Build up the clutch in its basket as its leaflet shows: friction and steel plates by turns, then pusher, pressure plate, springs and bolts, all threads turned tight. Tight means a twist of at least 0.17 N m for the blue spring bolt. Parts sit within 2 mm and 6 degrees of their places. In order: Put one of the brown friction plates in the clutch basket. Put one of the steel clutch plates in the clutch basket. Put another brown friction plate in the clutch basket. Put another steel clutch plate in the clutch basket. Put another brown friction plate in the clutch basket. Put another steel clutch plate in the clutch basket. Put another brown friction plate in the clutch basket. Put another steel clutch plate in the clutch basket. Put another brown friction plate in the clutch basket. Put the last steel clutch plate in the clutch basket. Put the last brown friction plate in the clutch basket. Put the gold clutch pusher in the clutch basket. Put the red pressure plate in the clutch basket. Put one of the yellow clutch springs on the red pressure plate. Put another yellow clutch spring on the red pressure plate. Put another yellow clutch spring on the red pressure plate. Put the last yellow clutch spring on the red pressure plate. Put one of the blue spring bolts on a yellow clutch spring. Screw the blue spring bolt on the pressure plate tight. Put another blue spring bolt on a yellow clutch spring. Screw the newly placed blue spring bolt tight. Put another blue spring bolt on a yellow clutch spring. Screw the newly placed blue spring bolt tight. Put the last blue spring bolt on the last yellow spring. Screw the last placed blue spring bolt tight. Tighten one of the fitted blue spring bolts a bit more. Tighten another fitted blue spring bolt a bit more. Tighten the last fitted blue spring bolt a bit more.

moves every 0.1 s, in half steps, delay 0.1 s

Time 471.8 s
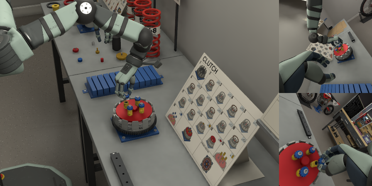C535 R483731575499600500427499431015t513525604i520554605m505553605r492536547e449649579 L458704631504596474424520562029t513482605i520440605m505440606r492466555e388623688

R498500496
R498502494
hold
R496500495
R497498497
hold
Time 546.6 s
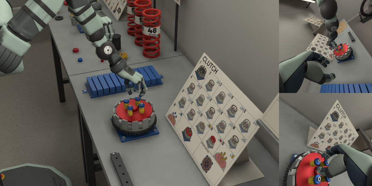C535 R491731578504600499597495474029t513519604i520560606m505560605r492534555e437622572 L458704631504596474424520562029t513482605i520440605m505440606r492466555e388623688

R467502484501434506500
R470504487502438504500
R476512491502454504500
R484518494499474503500
R490524498
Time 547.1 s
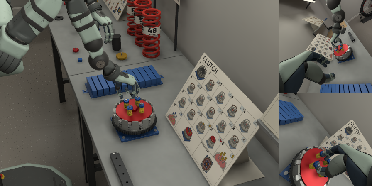C535 R483733574501600501596499529029t513519604i520559606m505560605r492534555e441618552 L458704631504596474424520562029t513482605i520440605m505440606r492466555e388623688

R496528500500498500500
R497518499
R499504498
hold
hold
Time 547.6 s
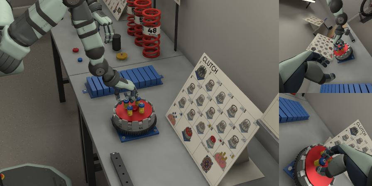C535 R482738574500600500594500533029t513519604i520559606m505560605r492534555e444622551 L459704631504596474424520562029t513482605i520440605m505440606r492466555e388623688

R498496501502502495500
R498496501504502489500
R496496500
Rt500501500i500497499m500499500
Rt500504500i500494499m500495500
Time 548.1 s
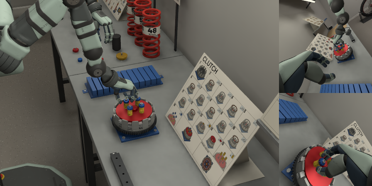C535 R482737574505600502594495532029t513519604i520559606m505560605r492534555e445622551 L459704631504596474424520562029t513482605i520440605m505440606r492466555e388623688

Rt500508500i500495500m500492500
Rt500510500i500496500m500490500
Rt500501500i500499500m500500499
R497500499t501508497i499496498m500498497r500500498
Rt502518493i499491497m500493496
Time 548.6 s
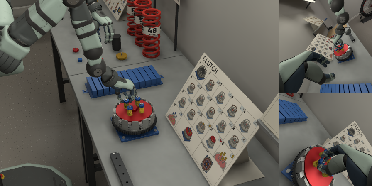C535 R483737574505600502594495532017t512525605i520555605m505554606r492534555e444622551 L459704631504596474424520562029t513482605i520440605m505440606r492466555e388623688

Rt502519492i499490496m500491496r500500497
Rt501512496i499493498m500493498
Rt501514495i498490497m500491497r500500498
R497498499500502500500r500500498
R497498499500508500500r500500498
R497498499499516498500
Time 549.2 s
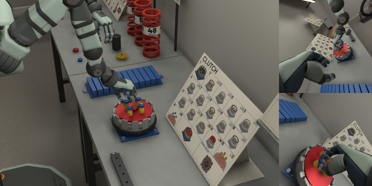C535 R482737574505600502595495532015t513527603i520554605m506554604r492534551e445622552 L459704631504596474424520562029t513482605i520440605m505440606r492466555e388623688

R497498499499520498500i499491498r500500498
R497498499500518500500
R499498498500518500500
R499498498500520500500t504515495m499491497r500501499
R499498498500520500500t504516494i498491497
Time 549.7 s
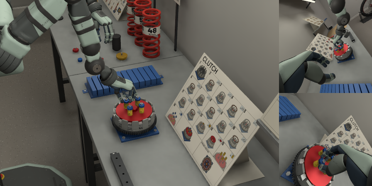C535 R482737574505600501599495516015t511527603i520553605m506554605r492534549e442622560 L459704631504596474424520562029t513482605i520440605m505440606r492466555e388623688

R499498498500518500500t505519493i498490496m499489496r500501499
R499498498500518500500t506522491i498488496m499488495
R499498498499518498500t507523491r500501499
R497498499499512498500t508523490
Ri497489496
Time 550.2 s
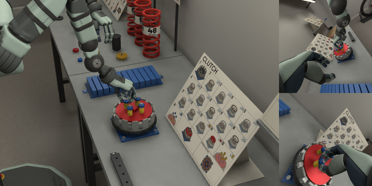C535 R482737575505600500600495498013t509527603i521552605m504553605r492535548e440623567 L459704631504596474424520562029t513482605i520440605m505440606r492466555e388623688

hold
hold
R498498496500504500500
R498498496500508500500
R498498496500508500500
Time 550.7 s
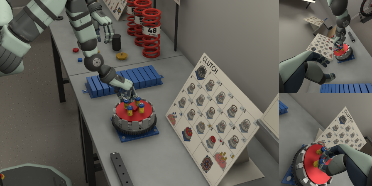C535 R482737575505600500600495495013t512527603i521552605m504554605r492536547e440624569 L458704631504596474424520562029t513482605i520440605m505440606r492466555e388623688

R498498496500508500500
R500498496500508500500
R500498496500508500500
R498498496500506500500
hold
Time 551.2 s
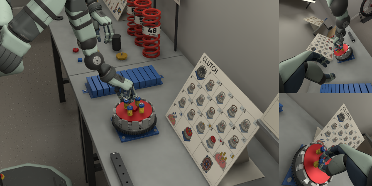C535 R482737575505600499599495488013t512527603i521552605m504554605r492536547e439624571 L458704631504596474424520562029t513482605i520440605m505440606r492466555e388623688

Rt507522491i497488496m500487494
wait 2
R499498494500504500500
R499500494500508500500
R498500494500510500500
R498498494500510500500
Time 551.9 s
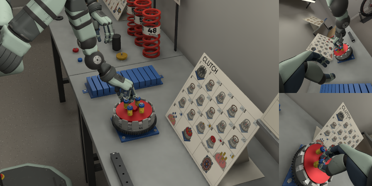C535 R482737575505600500599495485013t512527603i520552605m504554605r492536547e439624571 L458704631504596474424520562029t513482605i520440605m505440606r492466555e388623688

R498500494500508500500
R497498493500508500500
Rt499519492m501487494
R494500492t495517492i498489495m501486494
Rt494510496i499489496m500486495
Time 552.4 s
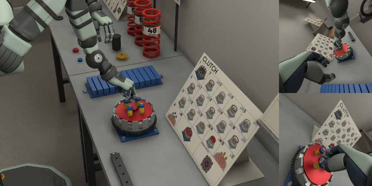C535 R483737576506600500598494479000t523542598i519548604m505552604r492536547e438625573 L459704631504596474424520562029t513482605i520440605m505440606r492466555e388623688

hold
Rt496507497
Rt495500500i498494497m500495497r500500502
Rt493486505i499503500m500504500r500499504
Rt492476506i500510500m501511501r500499504
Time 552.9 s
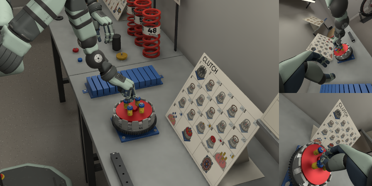C535 R484737574506600499597494479000t521544598i520549605m505548604r492536548e438624573 L459704631504596474424520562029t513482605i520440605m505440606r492466555e388623688

Rt492474507i500510501m500512502r500499505
Rt490470506r500499505
Rt489469505m500503500
Rt489470504
Rt492476502
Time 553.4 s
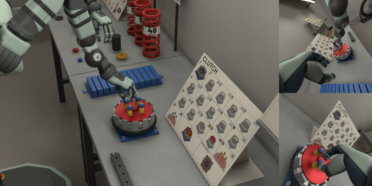C535 R482737574505600499598495479033t510514604i520560606m505560605r492534555e438624573 L458704631504596474425520562029t513482605i520440605m505440606r492466555e388623688

Rt501501500
Rt504510500
Rt504512500
hold
hold
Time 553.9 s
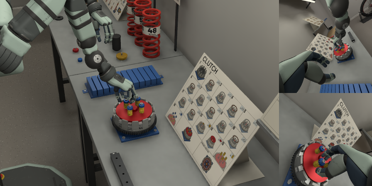C535 R482737575505600499598495479030t512517604i520560606m505560605r492534555e438625573 L458704631504596474424520562029t513482605i520440605m505440606r492466555e388623688

Rt501501500
R499498498500496500500
R499500498500472500500
R497500497500444500500
R498500494500434500500
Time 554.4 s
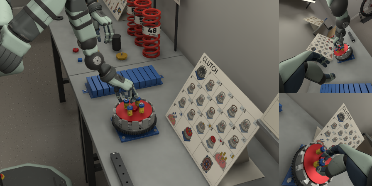C535 R482737575505600500600495494029t513519604i520560606m505560605r492534555e439624570 L458704631504596474424520562029t513482605i520440605m505440606r492466555e388623688

R499500494500438500500
R500498496500462500500
R500498500500486500500t500501500i500497500m500499500
R497498503t500505500i500494500m500495500
Rt500508500m500492500
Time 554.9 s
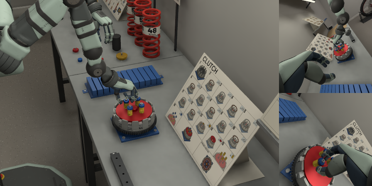C535 R483737574505600501595495531025t513520604i520557606m505558605r492534555e444622553 L459704631504596474424520562029t513482605i520440605m505440606r492466555e388623688

Rt500510500i500494500m500490500
Rt500504500i500498500m500498500
Rt500503499i500496499m500498499
Rt501514495i499491497m500493496r500500498
Rt502524490i498486495m499487494
Rt502519493i498489496m499490496r500500497
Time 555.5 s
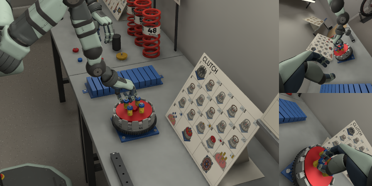C535 R483737574505600501595495530015t513526604i520554606m505554605r492534554e444622553 L459704631504596474424520562029t513482605i520440605m505440606r492466555e388623688

Rt502517493
Rt502516494r500500498
R499498498502506499500r500500498
R499498498502512499500
R497498499499514498500r500500498
R497498499499514498500
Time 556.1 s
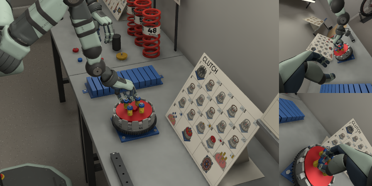C535 R483737574505600502597495525014t513526604i520553605m504553605r492534551e444622554 L459704631504596474424520562029t513482605i520440605m505440606r492466555e388623688

R497498499500514500500t502518493i498489496r500500498
R499498498500514500500t503520493i498488496m500490496r500501498
R499498498500514500500t504522491i498487495m500489495
R499498498500514500500t505525489i498486495m500488494
R499498498500514500500r499501499
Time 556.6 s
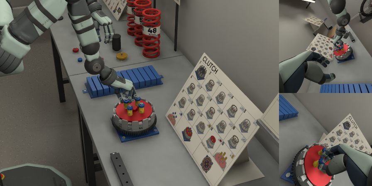C535 R482737575505600501599495512014t511527604i521553605m504553605r492535548e442623561 L458704631504596474424520562029t513482605i520440605m505440606r492466555e388623688

R499496498500512500500
R499498498500514500500
R499498498499514498500
R497496499499514498500
R499498498500512500500t508524489
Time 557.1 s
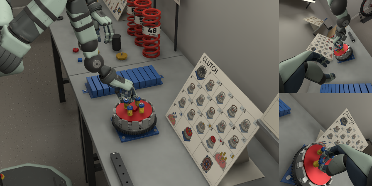C535 R482737575506600500600494499013t509527603i521552605m505553605r491536547e441623566 L458704631504596474424520562029t513482605i520440605m505440606r492466555e388623688

R498498496500508500500
hold
Rt510524490i496487495m500487494
hold
hold
R498498496500504500500
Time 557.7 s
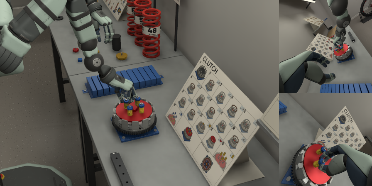C535 R482737575506600500600494495013t509527603i520552605m505553605r491536547e440624569 L459704631504596474424520562029t513482605i520440605m505440606r492466555e388623688

R498498496500508500500t511525489
R497498497500508500500
R498498496500508500500
R498498496500508500500
R498498494500508500500
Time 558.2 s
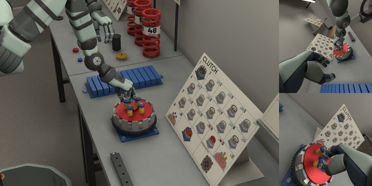C535 R483737575506600500599494489013t516527604i520552605m505553605r491536547e439624570 L459704631504596474424520562029t513482605i520440605m505440606r492466555e388623688

Rt501523490
R494498492t494518492
Ri499489496m499488495
Rt493507497
Rt496506497m500491496
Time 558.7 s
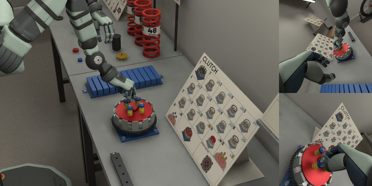C535 R484737574507600499599493486000t521544597i519549604m504548603r491536547e439624571 L459704631504596474424520562029t513482605i520440605m505440606r492466555e388623688

Rt494499501i499493497m500496498r500500502
Rt493486506i500503500m501505501r501499504
Rt492476507i500509501m501512502r500500506
Rt491473507i500509501m501513502r500498506
Rt490469506i500507500r500499504
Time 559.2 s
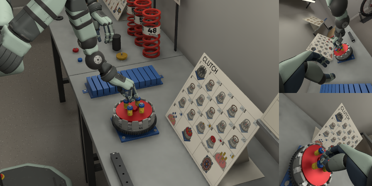C535 R484736575507600500599493486000t520542598i520555605m505555605r491535552e439624571 L459704631504596474424520562029t513482605i520440605m505440606r492466555e388623688

Rt489466506m500503500r500499503
Rt488466504
Rt489470502
Rt499497500
Rt504511500
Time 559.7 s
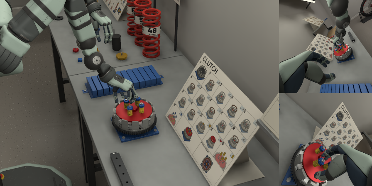C535 R482737574506600499599494486043t507504604i520560605m505560605r491534556e439624571 L458704631504596474424520562029t513482605i520440605m505440606r492466555e388623688

Rt505514500
Rt503509500
hold
hold
hold
hold
